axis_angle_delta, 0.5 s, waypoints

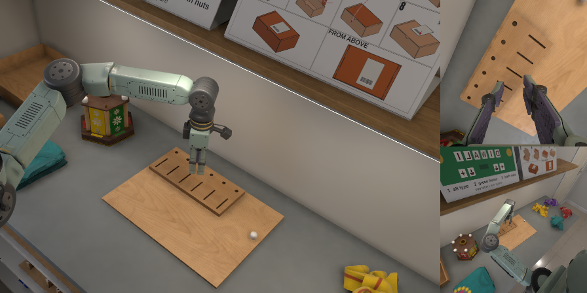R 744 -204 117, 0 1 -100, -84 -55 0, 36. Base. Camera -28 -775 1025, 63 41 -66, 61 -79 9

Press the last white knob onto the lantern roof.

position: -2.7 -19.8 -5.1; rotation: -0.81 -0.55 -0.19 0.4
base: 0.0 0.0 0.0
